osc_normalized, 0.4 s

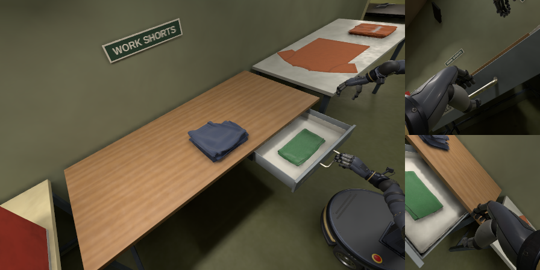R 495 -197 263, 9 3 -100, 94 32 9, 60, tips 15 9 125, 21 85 126, 4 85 125, -12 85 122, -28 87 109. L 321 100 59, 82 -1 -58, -58 1 -82, 40, tips 15 -20 124, 21 -74 125, 4 -74 125, -12 -75 121, -27 -78 109. Base. Camera 194 998 1013, 63 -35 -69, -61 -78 -16

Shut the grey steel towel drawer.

[0.000, 0.000, 0.000, 0.000, 0.000, 0.000, -0.26, 0.000, 0.000, 0.000, 0.000, 0.000, 0.000, 0.000, 0.000, 0.000, 0.000, 0.000, 0.000, 0.000, 0.000, 0.000, 0.052, -0.002, -0.038, 0.000, 0.000, 0.000, 0.17, 0.000, 0.000, 0.000, 0.000, 0.000, 0.000, 0.000, 0.000, 0.000, 0.000, 0.000, 0.000, 0.000, 0.000, 0.000, 0.000, 0.000, 0.000]
